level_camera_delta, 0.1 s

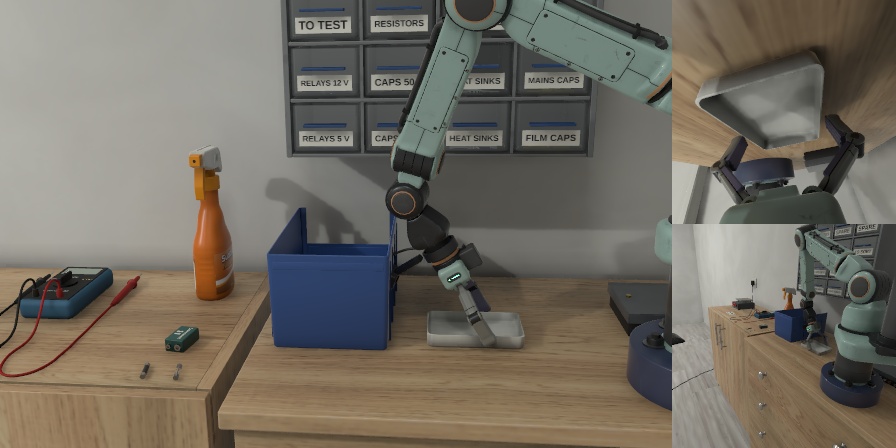R 187 390 898, 51 86 -7, 13 0 99, 92. Camera 403, -1 27 96, 100 2 0

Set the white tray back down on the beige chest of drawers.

R500481499500500500500
